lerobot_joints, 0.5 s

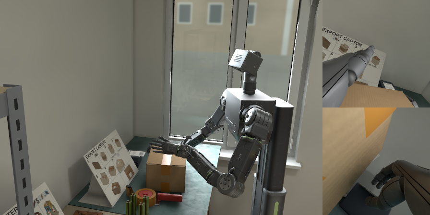R joints 4 44 -31 61 34 46 15, 529 -386 879, 85 19 -49, 48 10 87, 26, tips 12 20 105, 17 59 106, 3 59 105, -11 59 102, -24 61 92. L joints 23 22 -57 112 0 -25 101, 450 -117 1055, 6 -95 -32, -98 0 -20, 25, tips 46 -87 62, 23 -121 81, 4 -129 86, -15 -122 82, -34 -105 70. Torso joints 841. Base. Camera 585 1501 1714, -6 -96 -26, -100 6 2
{"right_j1.pos": 4.4, "right_j2.pos": 43.9, "right_j3.pos": -30.9, "right_j4.pos": 60.9, "right_j5.pos": 34.3, "right_j6.pos": 46.4, "right_j7.pos": 15.0, "right_grip.pos": 32, "right_thumb_x.pos": 12.5, "right_thumb_y.pos": 20.1, "right_thumb_z.pos": 104.7, "right_index_x.pos": 17.5, "right_index_y.pos": 58.7, "right_index_z.pos": 105.6, "right_middle_x.pos": 3.3, "right_middle_y.pos": 58.8, "right_middle_z.pos": 105.4, "right_ring_x.pos": -10.5, "right_ring_y.pos": 58.7, "right_ring_z.pos": 102.4, "right_little_x.pos": -23.5, "right_little_y.pos": 60.7, "right_little_z.pos": 91.7, "left_j1.pos": 23.0, "left_j2.pos": 22.3, "left_j3.pos": -57.5, "left_j4.pos": 111.6, "left_j5.pos": -0.5, "left_j6.pos": -24.9, "left_j7.pos": 101.4, "left_grip.pos": 31, "left_thumb_x.pos": 46.4, "left_thumb_y.pos": -87.3, "left_thumb_z.pos": 62.1, "left_index_x.pos": 22.7, "left_index_y.pos": -120.6, "left_index_z.pos": 81.5, "left_middle_x.pos": 3.8, "left_middle_y.pos": -128.7, "left_middle_z.pos": 85.7, "left_ring_x.pos": -14.7, "left_ring_y.pos": -121.6, "left_ring_z.pos": 82.1, "left_little_x.pos": -33.7, "left_little_y.pos": -104.8, "left_little_z.pos": 69.8, "t1.pos": 840.9, "forward.pos": 0.0, "left.pos": 0.0, "turn_left.pos": 0.0}

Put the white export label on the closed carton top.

{"right_j1.pos": 9.7, "right_j2.pos": 43.2, "right_j3.pos": -33.5, "right_j4.pos": 55.5, "right_j5.pos": 32.1, "right_j6.pos": 46.4, "right_j7.pos": 18.4, "right_grip.pos": 33, "right_thumb_x.pos": 12.6, "right_thumb_y.pos": 20.1, "right_thumb_z.pos": 104.9, "right_index_x.pos": 17.5, "right_index_y.pos": 58.6, "right_index_z.pos": 105.6, "right_middle_x.pos": 3.4, "right_middle_y.pos": 58.9, "right_middle_z.pos": 105.4, "right_ring_x.pos": -10.5, "right_ring_y.pos": 58.7, "right_ring_z.pos": 102.4, "right_little_x.pos": -23.4, "right_little_y.pos": 61.3, "right_little_z.pos": 91.8, "left_j1.pos": 23.0, "left_j2.pos": 22.4, "left_j3.pos": -57.5, "left_j4.pos": 111.6, "left_j5.pos": -0.4, "left_j6.pos": -24.9, "left_j7.pos": 101.5, "left_grip.pos": 31, "left_thumb_x.pos": 46.3, "left_thumb_y.pos": -87.3, "left_thumb_z.pos": 62.1, "left_index_x.pos": 22.5, "left_index_y.pos": -120.3, "left_index_z.pos": 81.8, "left_middle_x.pos": 3.8, "left_middle_y.pos": -128.9, "left_middle_z.pos": 85.2, "left_ring_x.pos": -14.4, "left_ring_y.pos": -121.5, "left_ring_z.pos": 82.3, "left_little_x.pos": -33.7, "left_little_y.pos": -104.5, "left_little_z.pos": 70.4, "t1.pos": 840.9, "forward.pos": -0.1, "left.pos": 0.2, "turn_left.pos": 0.0}
